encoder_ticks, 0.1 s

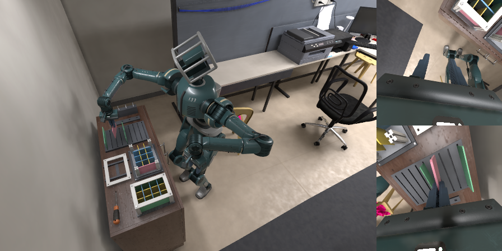R joints 102 55 -107 91 97 -83 -25, 497 -325 989, 0 0 -100, 86 -52 0, 3. L joints 138 75 -125 123 -74 94 -136, 349 330 1078, 0 0 -100, 0 -100 0, 44. Torso joints 419. Base. Camera 741 727 1975, -46 -52 -72, -75 67 -1
3213,2679,832,3080,3149,1099,1764,3,3621,2905,628,3442,1205,3121,504,44,419,0,0,2048

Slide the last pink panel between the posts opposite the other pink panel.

3218,2673,838,3122,3153,1093,1923,0,3621,2905,628,3442,1205,3121,504,44,420,0,0,2048
